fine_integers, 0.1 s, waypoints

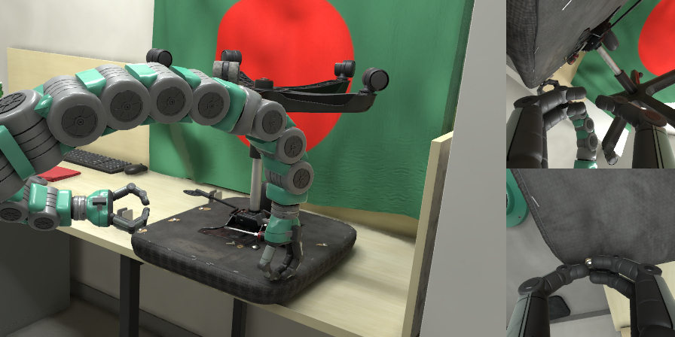R 650 -591 66, -1 0 -100, 92 -39 -1, 1, tips 0 -11 129, 12 9 131, -12 6 129. L 680 -235 152, 58 -82 1, 58 42 70, 11, tips 0 15 130, 12 -13 131, -12 -14 131. Camera -406 -931 591, 90 36 -25, 38 -92 7
65035,-59093,6576,-26115,-17355,53,104,0,-1087,12928,1151,895,13052,-1152,559,12919,68050,-23527,15216,11917,10169,-1436,1104,0,1474,12966,1151,-1329,13052,-1152,-1351,13100

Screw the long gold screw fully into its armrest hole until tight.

64588,-58803,6568,-31188,-3382,104,0,0,-935,12738,1152,686,12893,-1151,607,12889,68074,-23465,15241,11886,10216,-1524,1020,0,1484,12970,1152,-1356,13067,-1152,-1363,13094
